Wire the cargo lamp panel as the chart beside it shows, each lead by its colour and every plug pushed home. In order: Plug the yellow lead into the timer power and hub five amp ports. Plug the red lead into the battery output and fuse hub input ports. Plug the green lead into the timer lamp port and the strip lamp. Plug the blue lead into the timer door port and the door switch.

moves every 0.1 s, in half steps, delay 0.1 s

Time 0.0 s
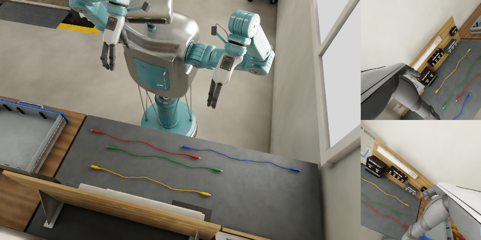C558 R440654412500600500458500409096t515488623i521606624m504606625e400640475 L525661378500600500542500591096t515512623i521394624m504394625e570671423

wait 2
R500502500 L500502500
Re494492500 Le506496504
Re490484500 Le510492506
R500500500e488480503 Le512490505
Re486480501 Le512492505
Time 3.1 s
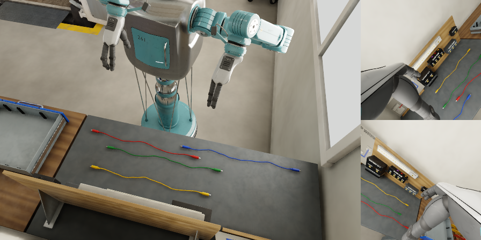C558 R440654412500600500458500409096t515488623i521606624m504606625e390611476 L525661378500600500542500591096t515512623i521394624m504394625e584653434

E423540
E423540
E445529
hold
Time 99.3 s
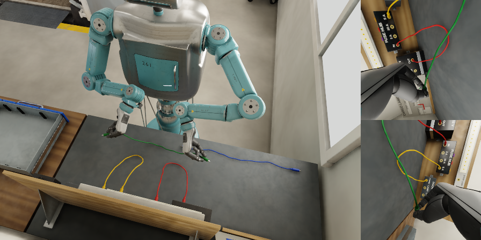C558 R412744383422559481526502403000t515537625i515559627m507545563e384731453 L513744354572556459556489582000t515462625i515440627m506455563e559688380

R493490481500464500500 L421482472508536490500e459476477
R494492483500464500500 L421484472506536492500e460474479
R495496487502464501500 L421486474506536492500
R497498486502464501500 L423486474506536492500
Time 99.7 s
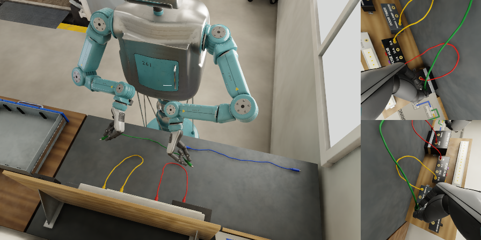C558 R411743379429559461550503414000t515537625i516559627m507545564e373726456 L496740348563553443574480564000t515462625i515440627m506456564e550683375

R497500486500464500500 L421488474508536492500
R494502485500464500500t501511496i502488496 L421488474508536492500t501489496i502512496
R491504482502464500500t501510497 L421486472506536492500t501487496i502514496e466472488
R492506475502464500500t501511496 L423486472506536492500t501486495i502515495m500500499e468472489
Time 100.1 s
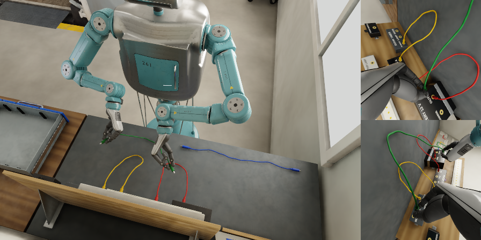C558 R411743375442559445571504430000t515537625i516559627m507545564e363718459 L479737341550552431586472542000t515462625i515440627m506456564e542679373

R490510469502464500500 L423486472508538492500t502484495i503516495e467472492
R488512462500464500500t501511497i501489497 L423486472508538492500t502483494i503518494e467474494
R485516450500464500500t501512496i501488496 L423484472508536492500e464474495
R482524438502464500500t501513496i502486496m500500499 L423484472509536494500m500499500e462476495
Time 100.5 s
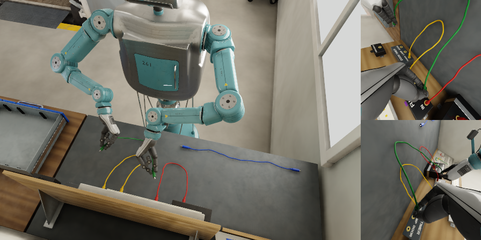C558 R409745366458559432587505450000t515538625i516559627m507545564e355709458 L462734335534554423592464516000t515461625i515440627m506456563e535673371

R480530427502464500500t501515495i502484495 L423484472507536494500e462476497
R478532419502466500500t502516494i503483494 L427484473506536492500
R481530422500472500500t502517494i503481494 L432482476506532492500
R482526430500482498500i503481493 L441484478507528494500
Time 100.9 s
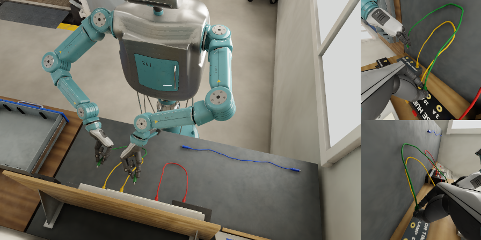C558 R405752350474560424596506472000t515538625i515559627m507545563e354700447 L446731329518556419591458491000t515461625i515440627m506455563e525668371

R486522446500490498500 L454486483505522495500
R490518459 L466490488503516497500
R495512479t501515495i503484495 L480496493502510500500t501485495i503516495
Rt501511497i502488497m500500499 L493498498500504500500t501490497i502512497m500500499
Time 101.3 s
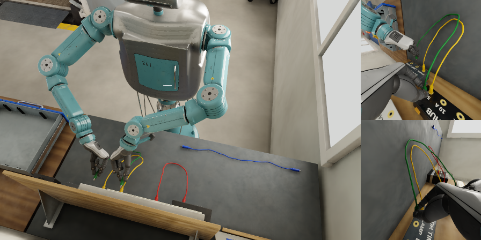C558 R403756341478560423597505476000t516538625i515559627m507545563e356696439 L437729326509558419588457479000t515461625i515440627m506455563e520666372

Rt501509497i502490497m499500500 Lt500491497i501510497m500501500
Rt500510497m500500501 Lm500501501
hold
Lt501490497
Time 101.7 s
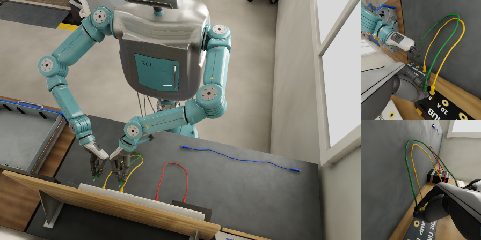C558 R403756341478560423597505476000t515537625i516559627m507545564e356696439 L437728327509558419587457478000t515462625i515440627m507456563e520666372

R500500498
R497500480
R493500463502502500500
R492498459
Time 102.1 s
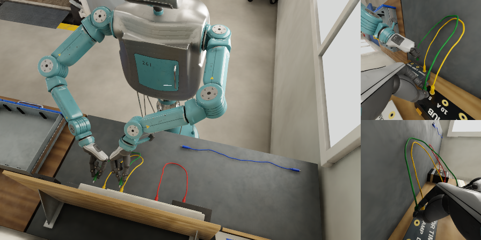C558 R402756337478560423597505476000t515537625i516559627m507545564e358694435 L437728327509558419587456478000t515462625i515440627m507456564e520666372

R491498465
R494498475 L500500500
R494500485
R497500488
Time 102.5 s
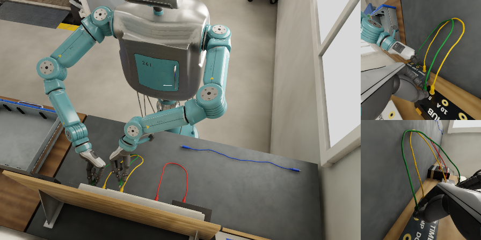C558 R401756331478561424597505475000t515537625i516559627m507545564e360690429 L438729326509558419587456478000t515462625i515440627m507456564e520666372

R496500491
R497500495
Rt501512496i501488496
R499500496t502514496i502486496
